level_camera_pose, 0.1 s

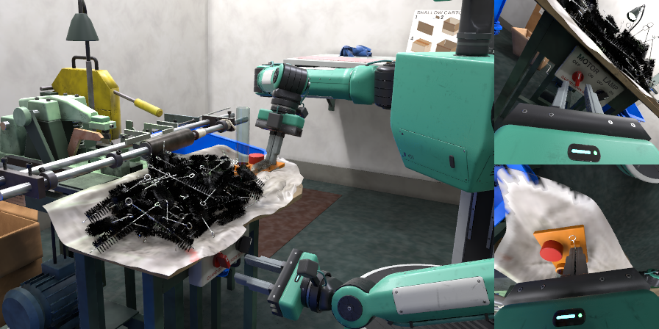R 65 332 1221, -23 94 -25, 87 8 -48, 1. L 6 434 828, -86 0 50, 44 -50 75, 32. Base. Camera 1030, 0 27 96, 100 -2 0
R516583555477594475587508452001 L502608457414500550544450575032 B500500500

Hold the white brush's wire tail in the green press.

R516580555477594475587508452000
